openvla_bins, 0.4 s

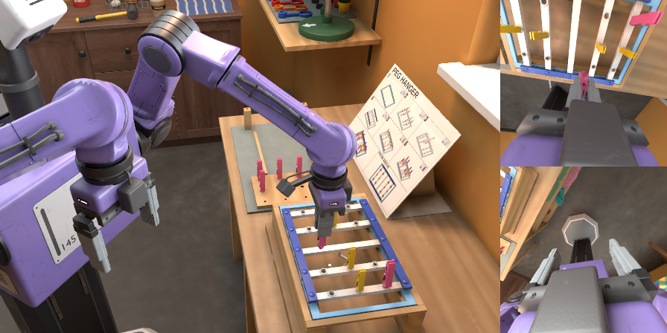R -180 104 676, 2 80 60, -51 53 -68, 94. L 151 125 966, 2 79 61, 14 60 -79, 13. Base. Camera 910, -2 -80 -60

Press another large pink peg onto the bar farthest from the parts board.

128 128 128 128 128 128 255 136 170 103 128 128 128 0 128 128 128
